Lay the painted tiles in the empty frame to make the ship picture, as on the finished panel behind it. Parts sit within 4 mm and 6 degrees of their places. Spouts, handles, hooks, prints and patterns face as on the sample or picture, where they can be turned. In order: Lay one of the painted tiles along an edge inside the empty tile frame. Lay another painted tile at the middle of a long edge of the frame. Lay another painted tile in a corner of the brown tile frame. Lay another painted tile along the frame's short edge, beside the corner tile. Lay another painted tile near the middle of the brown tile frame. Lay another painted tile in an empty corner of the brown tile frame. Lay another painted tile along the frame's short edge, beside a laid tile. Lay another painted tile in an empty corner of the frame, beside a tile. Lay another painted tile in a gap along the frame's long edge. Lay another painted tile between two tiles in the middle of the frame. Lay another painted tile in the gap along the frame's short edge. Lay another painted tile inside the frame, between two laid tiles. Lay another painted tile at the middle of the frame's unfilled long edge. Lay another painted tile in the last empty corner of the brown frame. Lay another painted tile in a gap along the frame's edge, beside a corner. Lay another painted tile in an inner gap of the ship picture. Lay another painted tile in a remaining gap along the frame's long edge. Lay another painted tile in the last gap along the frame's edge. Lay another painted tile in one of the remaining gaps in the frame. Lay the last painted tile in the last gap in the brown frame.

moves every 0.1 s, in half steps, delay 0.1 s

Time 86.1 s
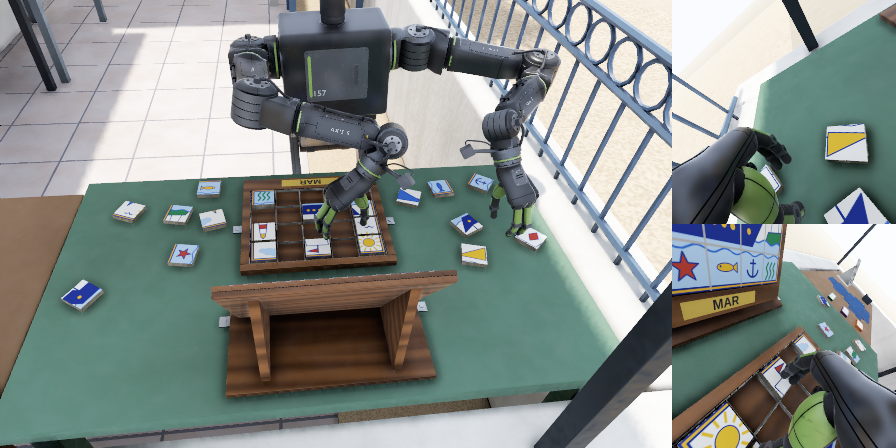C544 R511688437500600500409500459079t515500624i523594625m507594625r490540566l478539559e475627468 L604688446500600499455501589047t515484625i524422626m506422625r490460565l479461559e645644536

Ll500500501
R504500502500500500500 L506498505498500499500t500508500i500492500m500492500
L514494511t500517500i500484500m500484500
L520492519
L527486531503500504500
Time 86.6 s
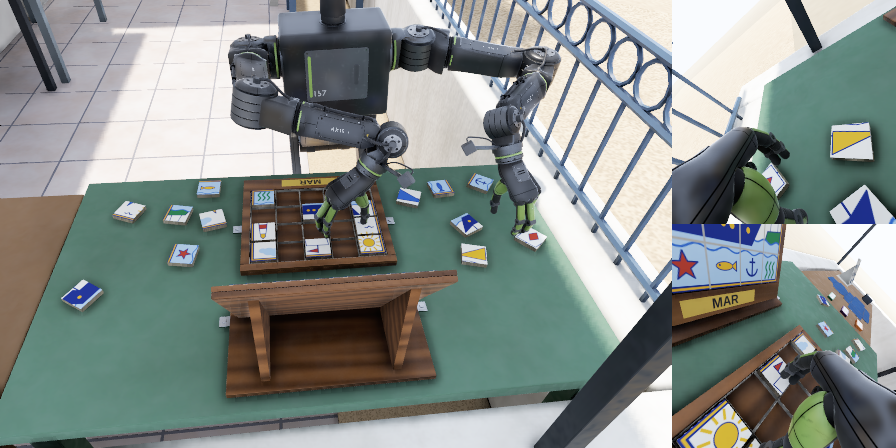C544 R511687438500600500409500459079t515500624i523594625m507594625r490540566l478539559e475627468 L606686448502600497454503589074t515498625i524408626m506408626r490460566l478461559e646644540

L537478543
L544470551
L543470550
L538474545503502504500
L529480532502504505500
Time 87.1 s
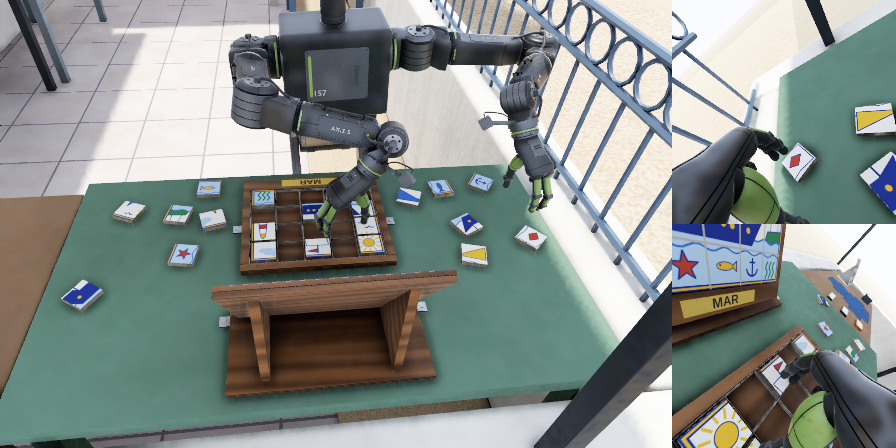C544 R511687438500600500409500459079t515500624i523594625m507594625r490540566l478539559e475627468 L618676464501600499453501588080t515501625i524406626m506406625r490460566l478461559e649640557

L516488517
L507498504
L502502496
hold
hold
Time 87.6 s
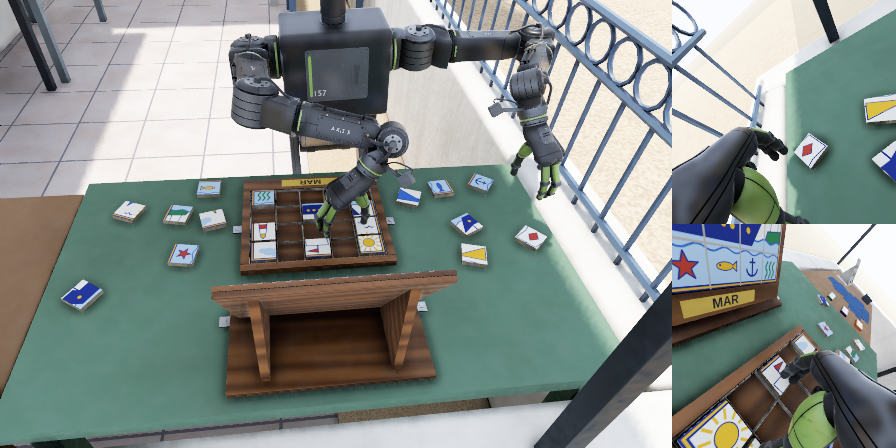C544 R511687438500600500409500459079t515500624i523594625m507594625r490540566l478539559e475627468 L620674466501600499454501589080t515501625i524406626m506406625r490460566l478461559e649639562

hold
hold
hold
L495504491
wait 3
R494502499500494500500 L498506490
R479502506500486500500e378474494 L498506486499498502500
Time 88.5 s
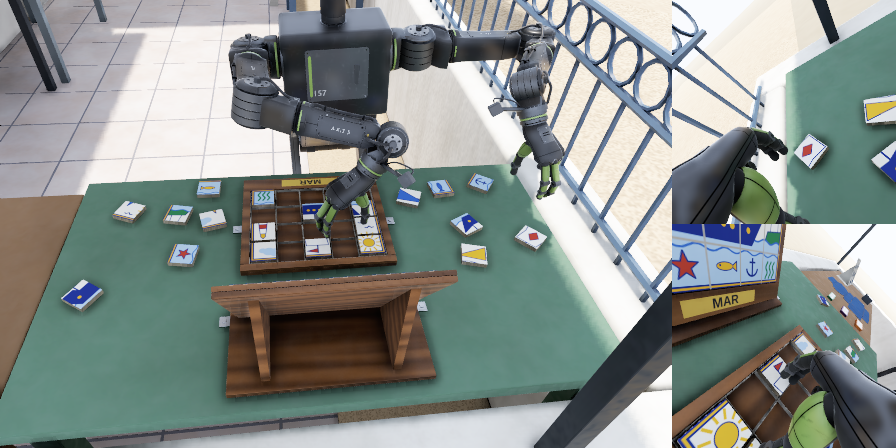C544 R511687438500600500409500459079t515500624i523594625m507594625r490540566l478539559e473627468 L620674466501600499454501589080t515501625i524406626m506406625r490460566l478461559e649639562

R454502509500474500500e347468499 L500506478499494502500
R430504511500460500500e316470508 L502506472499490502500
R411504514502450501500 L505504467501488503500
R400502518502442501500 L505504462500486504500
R400500518502440501500 L507506459500486504500
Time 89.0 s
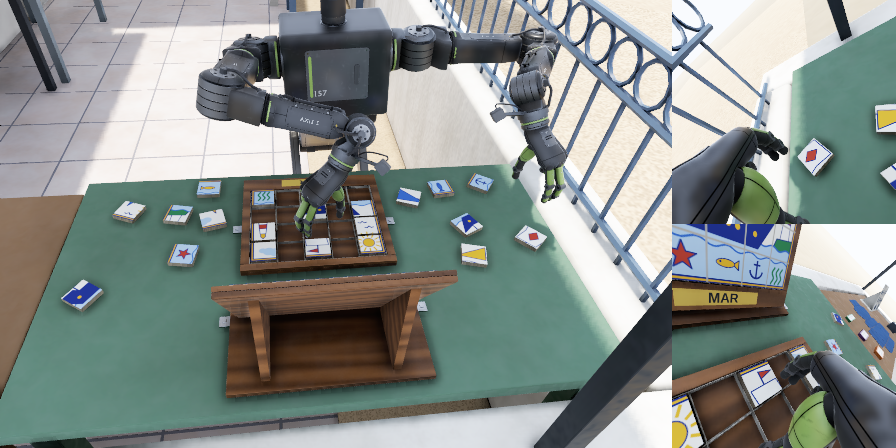C544 R493688442500600500428500431079t515500624i523594625m507594625r490540566l478539559e446621470 L621674461501600500445501584080t515501625i524406626m506406625r490460566l478461559e649640554

R404502518502438501500e267504595 L509510460501486503500
R406502519501438503500e266518624 L509518460501486503500
R409502522500438500500e275536655 L508530461501486503500
R406504523500438500500 L507548463502486501500
R407508522502440501500 L508562466500486500500
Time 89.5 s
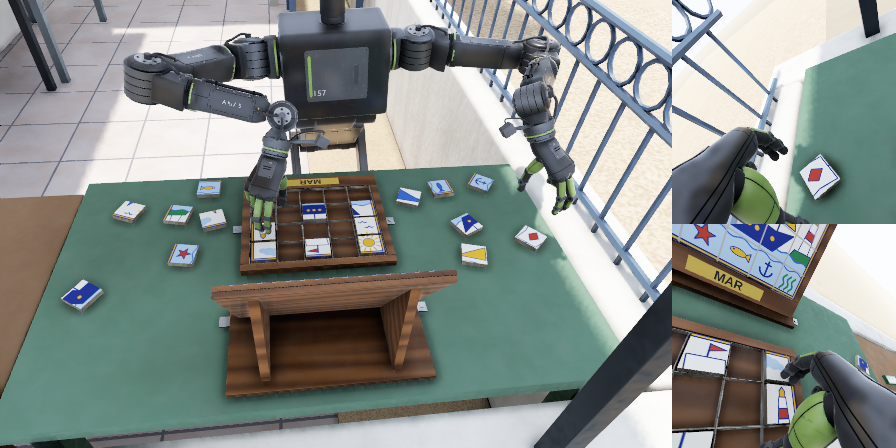C544 R464688447501600500476500403079t515500624i523594625m506594625r490540566l478539559e405622492 L623677451500600499434501575080t515501625i524406626m506406625r490460566l478461559e647642543

R413514520502442501500 L506568470500488500500
R418518518501446498500 L506568474501490503500e474508416
R426520515502458496500 L504558482501494503500
R438522512503468495500 L503544488501496503500
R463520508504482493500 L502528492
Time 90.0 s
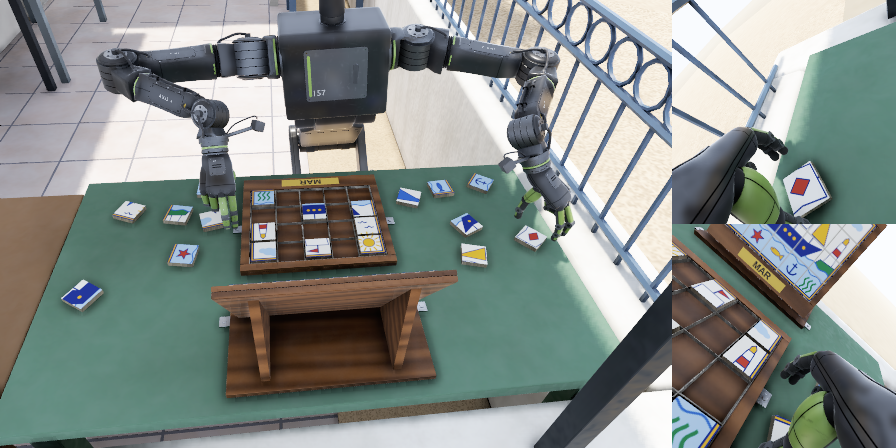C544 R439692452499600500527500404079t515500624i523594625m506594625r490540566l478539559e384637526 L624691445500600499427501568080t515501625i524406626m506406625r490460566l478461559e645645537

R483514503505494494500
R500510500507502495500
R511506501
hold
L501508498
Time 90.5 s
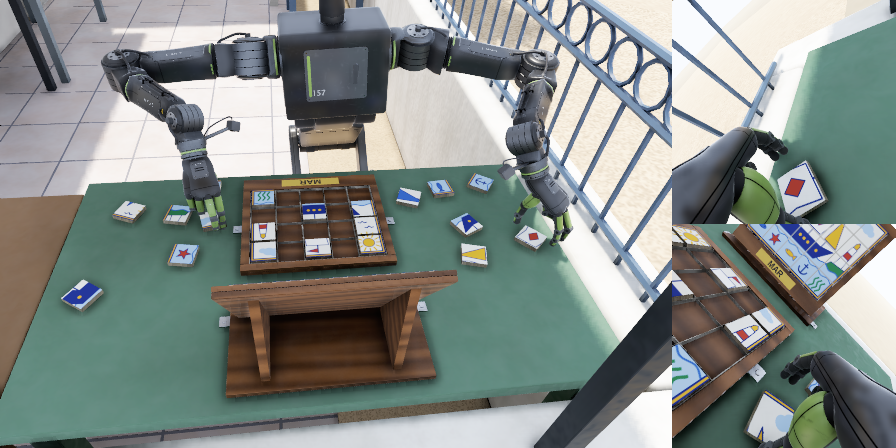C544 R434694453500600499537499407079t515500624i523594625m506594625r490540566l478539559e382639531 L624693445500600499427501568080t515501625i524406626m506406625r490460566l478461559e645646537

hold
R508508502 L502514496
R501516503 L502520496
R501522503 L502528496
R505526504 L501530498
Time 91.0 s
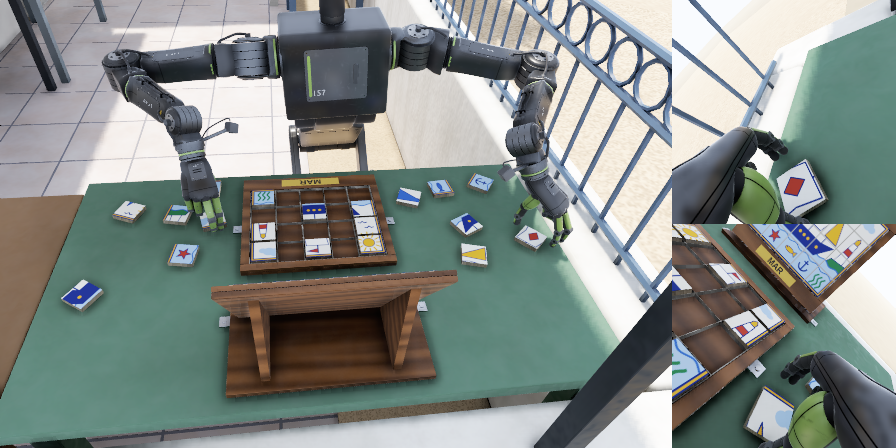C544 R431696453500600500536500407079t515500624i523594625m506594625r490540566l478539559e382640533 L625695445500600499427501568080t515501625i524406626m506406625r490460566l478461559e645646537

R510522503 L502528496
R514516503 L502522496
R517510502 L500516496502500501500
hold
hold
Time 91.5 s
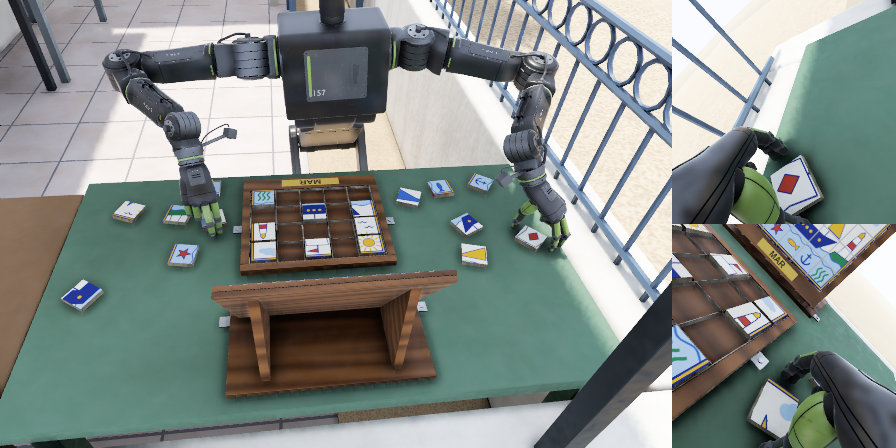C544 R431699453500600499537500407079t515500624i523594625m506594625r490540566l478539559e382641533 L625698445501600499426501568080t515501625i524406626m506406625r490460566l478461559e645647536

hold
Rt500511500i500489500m500489500 Lt500490500i500509500m500511500
R517506502508510493500t500512500i500488500m500488500 Lt500489500i500511500m500512500
Rt500512500i500489500m500488500 Lt500490500i500510500m500512500
Rt500501500i500499500m500499500 Lt500491500m500505500
Rt501506500i500498500m500498499r500500499l500500499 Lt500497500i500505500m500504500
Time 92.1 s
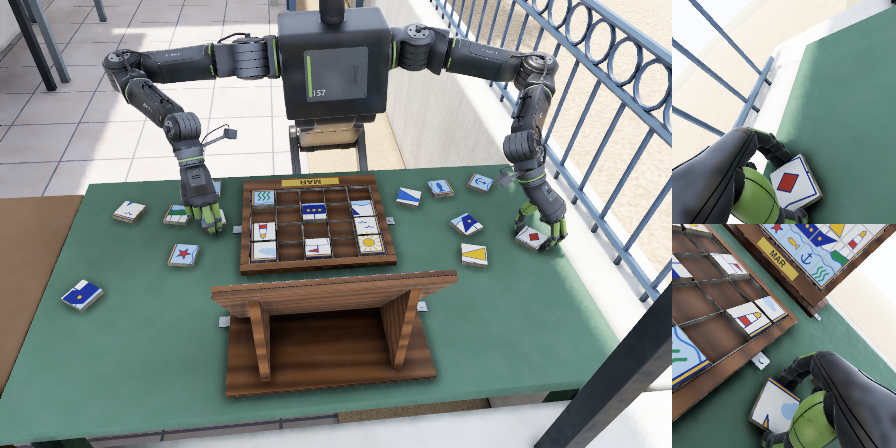C544 R431699453500600500536500407055t515511624i523582625m506582625r490540566l478539559e382641533 L625698445501600499426501568055t515489625i524418626m506419625r490460566l478461559e645647536

Rt501515498i500493499m500493498r500500497l501500497 Lt500502500i500500499m500501500
Rt501521497i499489499m500489498 Lt500496499i500503499m500505499r500500499l501500499
Rt501518497r500500497l501501497 Lt500486498i499506499m500507498r500500497l501500497
Rt501519497i499488499m499488498r500500497 Lt501480498i499508500m500510498
Rl500500498 Lr500500497l501500497
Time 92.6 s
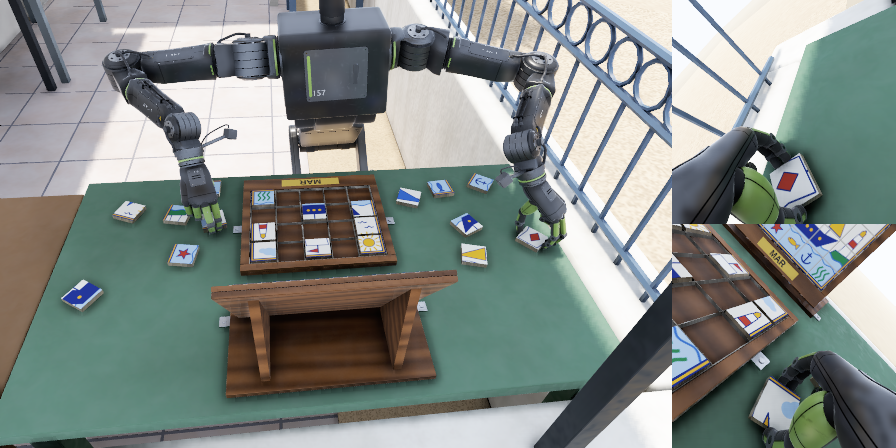C544 R431699453500600500536500407051t515514624i523580625m506580625r490540561l479540555e382641533 L625698445501600499426501568051t516487624i523421625m507421625r490460563l479461557e645647537

Rt501520497m500489498r500500497l500500498 Lt501479497i499511499m499513497r500500497
Rl500500498 Lt501480497l500500498
Rt501520497m500490498r500501497l500501498 Lt501481497r500500497l500500498
Lt500482498i500509499m500511498l500500498
Rt501519497i499491499m499491498l500501498 Lt500483498r500499497l500499498
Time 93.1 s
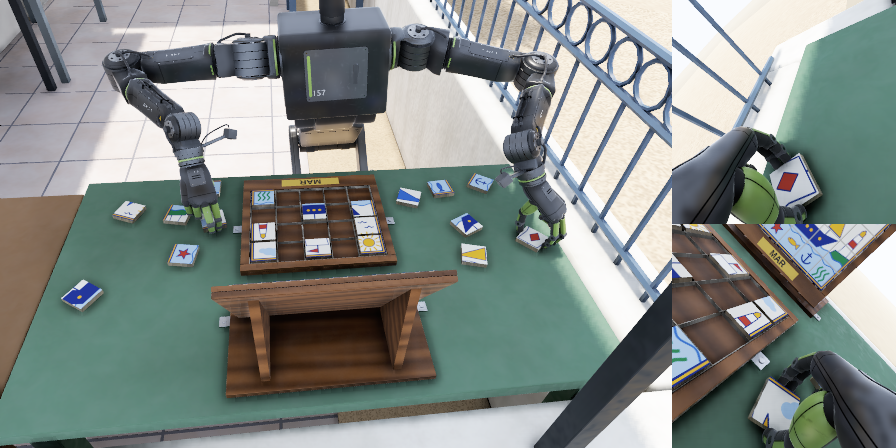C544 R431699453500600500536500407051t515514624i523579625m507579625r491541558l479541552e382641533 L625698445501600499426501568051t516487625i523421625m506422625r490460559l479460554e645647537

R515496501t501518497r499501499 Lt500484498i500508499m500510498l500499498
R515482501l500501499 Lt500484498i500507499m500509498r500499498
R527470495505510494500i500491499r499501499 Lt500485498r500499499l500499499
R546462487505512494500r500502499 Lt500486498i499506499m500508498r500499499l500499499
R569462473506516496500 Lr500499499
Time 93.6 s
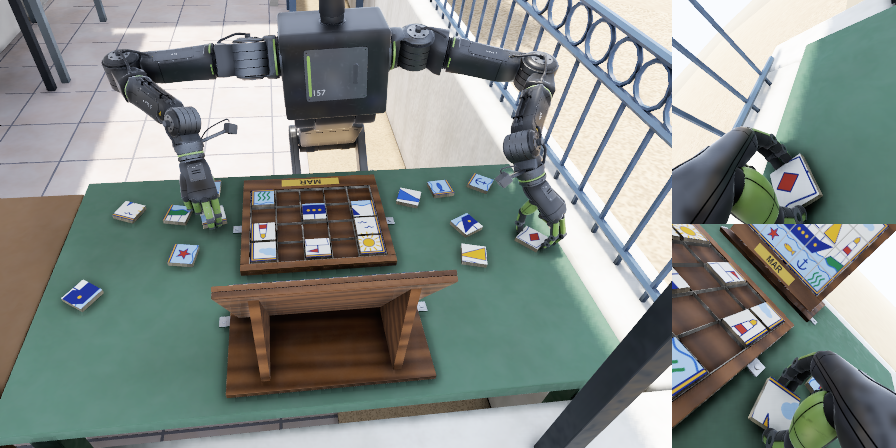C544 R434693452500600500535500406051t515514624i524580625m506579625r490542556l478542551e383639530 L625698445501600499426501568051t515488624i524422625m506422626r490459557l478459551e645647537

R594470459506518496500 Lr499499499
R610482449505520498500e523468435 Lt500484498r499499499
R615496447503518499500e532468433
R615502447500516500500 Lt501483498i500507499m500509498r500499500
R614510449502516501500
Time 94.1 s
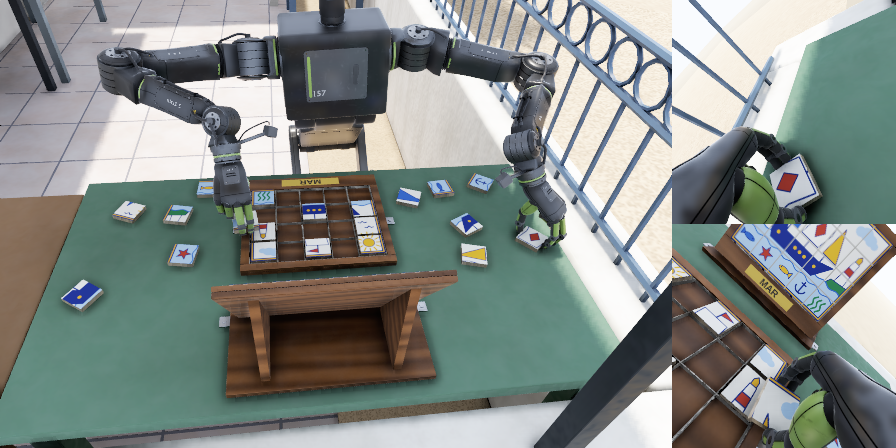C544 R459689439500600500522500403051t515514624i524580625m506579625r490543556l478542551e398625498 L625698445501600499426501568051t515488624i523422625m506422625r490458556l478458551e645647537

R603514452502514501500
R589516459500512500500
R566514470500510500500
R543510481e474514516
R523508489500502500500
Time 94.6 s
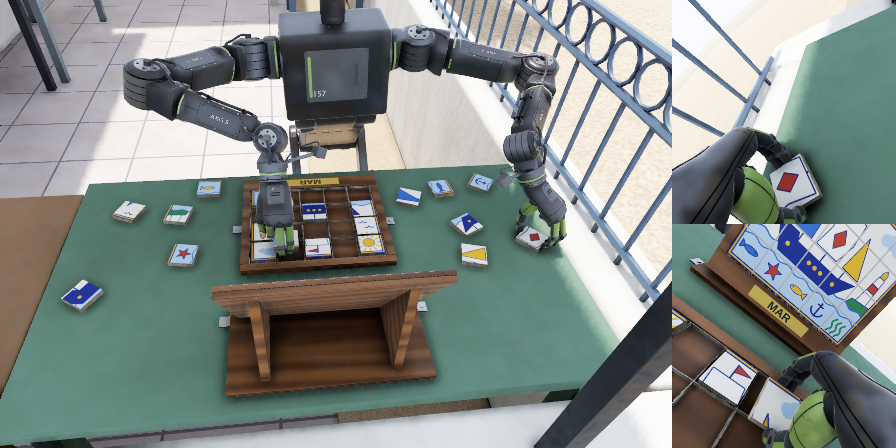C544 R479692429500600501512501401051t515514624i524580625m506579625r490543556l478542551e418622481 L625698445501600499426501568051t515488624i524422625m507422625r490457556l478458551e645647537

R512504497
hold
hold
hold
R507506495
R509512491
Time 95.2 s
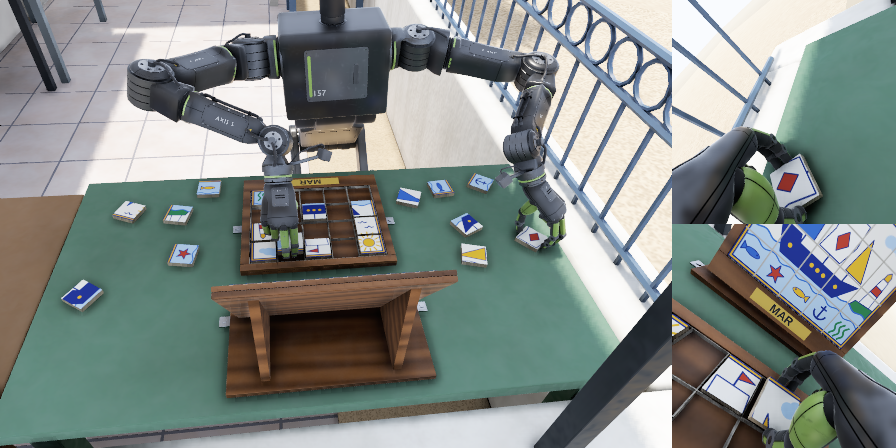C544 R480692429500600500512500401051t515514624i524580625m506579625r490543556l478542551e419622480 L625698445501600499427501568051t515488624i524422625m507422625r490457556l478458551e645647537

R508514493
R506512496
R504508500
hold
hold
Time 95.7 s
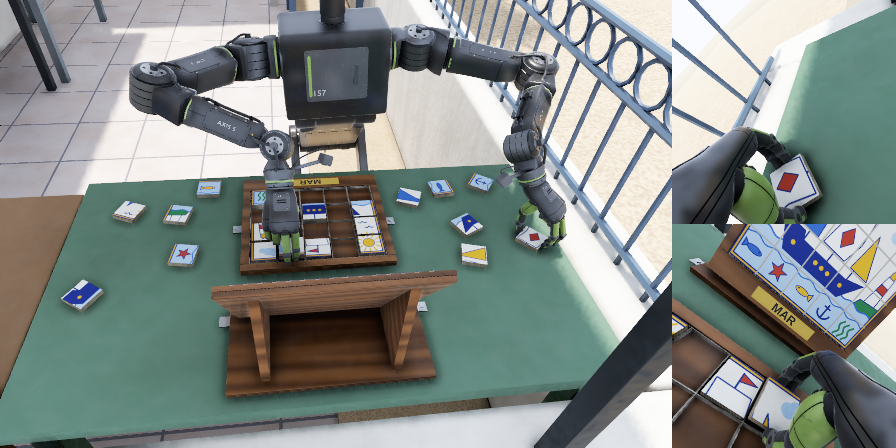C544 R481694428500600500512500401051t515514624i524580625m506579625r490543556l478542551e420624479 L625698445501600499426501568051t515488624i524422625m507422625r490457556l478458551e645647537

hold
Lt502484498
hold
R505504498
hold
hold
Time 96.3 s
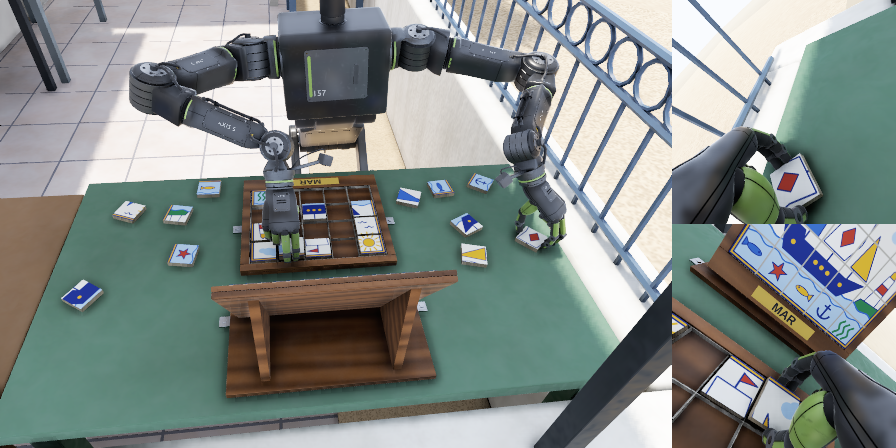C544 R481694428500600500512500401051t515514624i524580625m506579625r490543556l478542551e420624479 L625698445501600499426501568051t516488624i524422625m507422625r490457556l478458551e645647537

R504502500
hold
Rt500513498i499493499m500494499
Rt500504500i500498500m500498500
R504502500t500499500i500501500m500501500
Rt500497500i500503500m500503500
Rt500496500i500505500m500505500
Rt500494500i500507500m500507500r500498503l501498502
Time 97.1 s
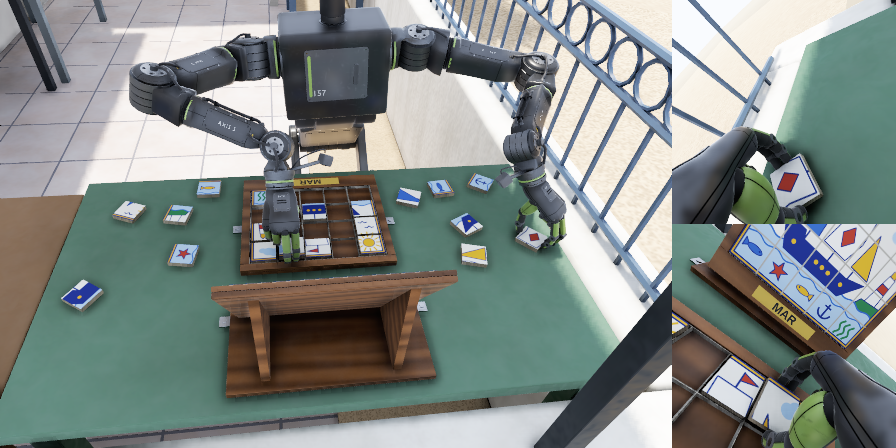C544 R481694428500600500512500401056t515511624i524582625m506582625r490543556l478542551e420624479 L625698445501600499426501568051t516488624i524422625m507422625r490457556l478458551e645647537

Rt500496500i500505500m500504500r500497504l500499503
Ri500502500m500502500r500499505l501498505 Lt500484498i499506499m499508498
Rr500499503l500499504
R504504500r500500502l500499502
Rr500500502l500500502
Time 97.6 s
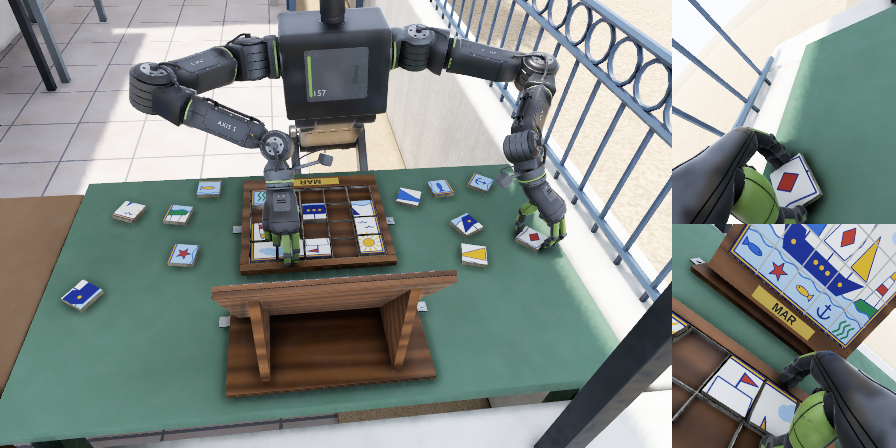C544 R481694428500600500512500401066t515506624i524587625m506587625r490541561l479540556e420624479 L625698445501600499426501568051t516488624i523422625m506422625r490457556l478458551e645647537

Rr500500502 Lt500482498i500507499m500509498
Rr500500502l500500502
R503500499t500494500i500506500m500506500r500500502
R503494499m500507500r500500502l500500501 L499496497
R502486501500498500500i500505500r500500502l501500501 L495482497501504503500
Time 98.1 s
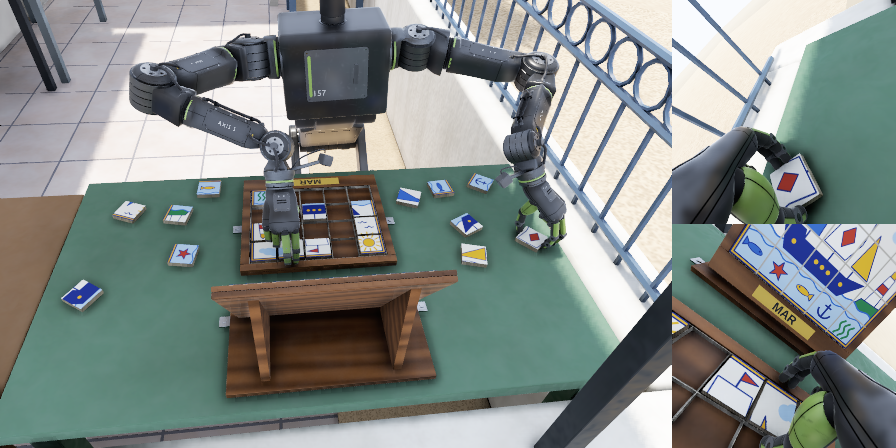C544 R480694428500600500512500401072t515503624i524591626m506590625r490541564l478539558e420624479 L625698445501600499426501568051t516488624i524422625m506422625r490457556l478458551e645647537

R493480505500492500500 L478472496501512503500t500483498
R479478512502484501500 L455470496502524501500
R460482518502474501500 L424476496502540501500
R447488523502466501500 L400484496501552503500e475488428
R440494527503464499500 L388492497501558503500e471492419
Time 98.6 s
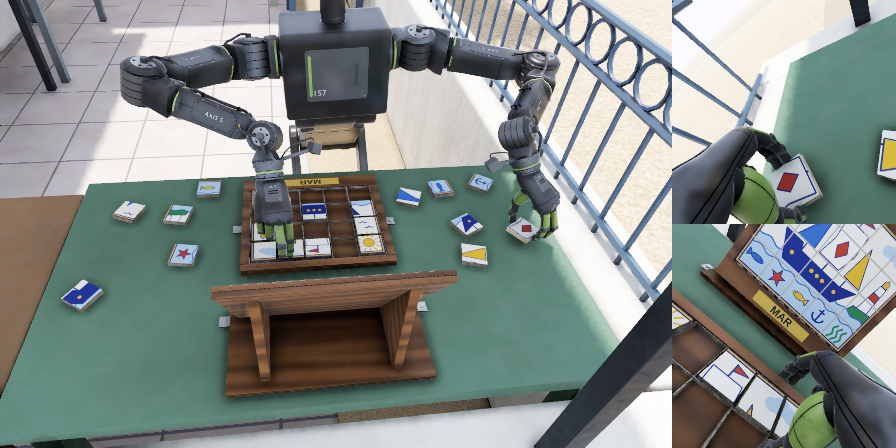C544 R473689431500600500526500404078t515500624i524594626m506594625r490541566l479539559e408623488 L612689445501600499444501583051t515488624i524422625m506422625r490457556l478458551e645645536

R443498530504466497500 L387500498503560504500e466494410
R443500530504466495500 L383506498503560504500
R442504532506468496500 L384506497501560503500
R441502529506470496500 L384504497501560503500
R440502531507470495500 L384506497501562503500
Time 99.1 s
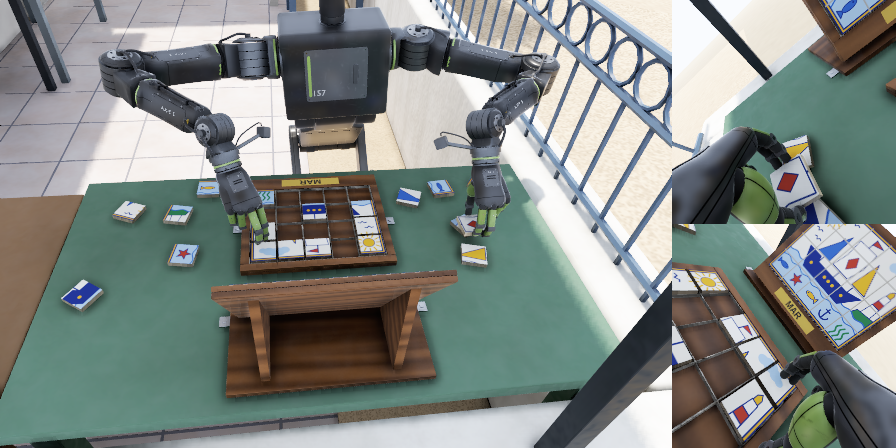C544 R455688438500600500559500419078t515500624i524594626m506594625r490541566l479539559e392629507 L580688444501600499495501600051t515488624i524422625m506422625r490457556l478458551e642646528

R440500531507470495500 L385506498501562503500e428496374
R440500533508468497500 L385506498503562504500e417494368
R440500531507468499500 L387504498501560503500e408494369
R439504530507466499500 L387506498501560503500
R439504530505466498500 L385502498501560503500t500484498m500508498
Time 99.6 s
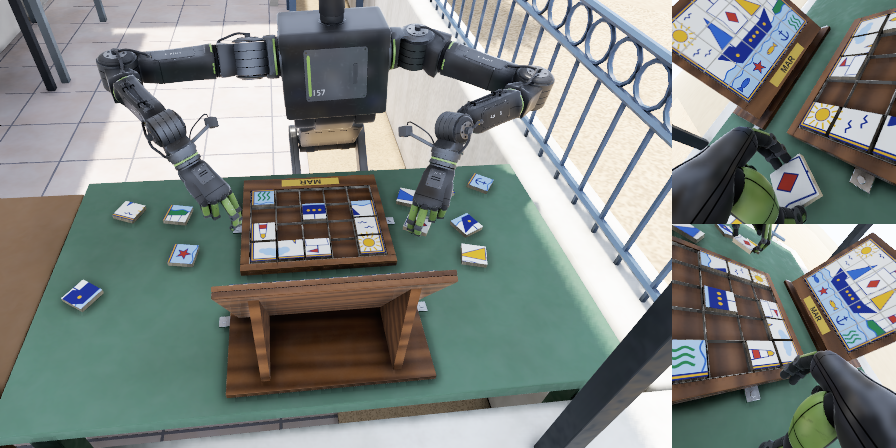C544 R436688446500600500584500446078t515500624i524594626m506594625r490541566l479539559e385634522 L548688444500600500550500587051t515488624i524422625m506422625r490457556l478458551e632647512

R439508530504466500500 L387504498501560503500
R438514532506464501500 L385504498499562502500
R442518532506466501500 L387508498499562502500
R455520529506470501500 L387510498499560502500
R469522527506474501500 L392512498501558503500e325492402
